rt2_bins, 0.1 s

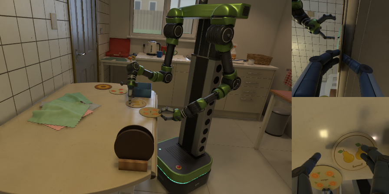R 485 -136 833, -1 0 -100, -57 -82 1, 100, tips 0 -59 146, 12 58 146, -12 59 146. L 350 68 779, 77 -64 0, 0 0 -100, 0, tips 0 8 146, 12 -8 147, -12 -8 147. Base. Camera 1073 967 1342, -51 -78 -36, -85 52 6

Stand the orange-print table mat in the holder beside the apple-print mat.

0 128 128 128 128 128 128 53 128 128 128 128 128 128 128 128 128 128 128 128 128 128 128 255 128 125 125 128 130 126 128 130 126 128 128 128
